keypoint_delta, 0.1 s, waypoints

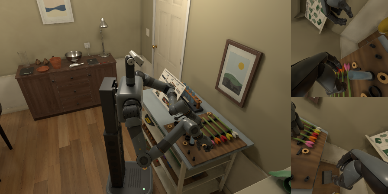R 376 974 840, -1 100 -1, 100 1 -2, 25, tips 17 26 123, 25 67 125, 6 68 125, -13 40 67. L 375 987 1065, 25 91 34, -79 -1 61, 42, tips 16 -18 123, 26 -76 125, 6 -76 125, -13 -40 67. Base. Camera 1186, 0 56 83, 100 0 0

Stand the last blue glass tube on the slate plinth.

R500500501500499500500499499t500500500i500500500m500502500r500500498 L497516498499501501506499495t500499500i500500500m500499499r500500499 B501500501
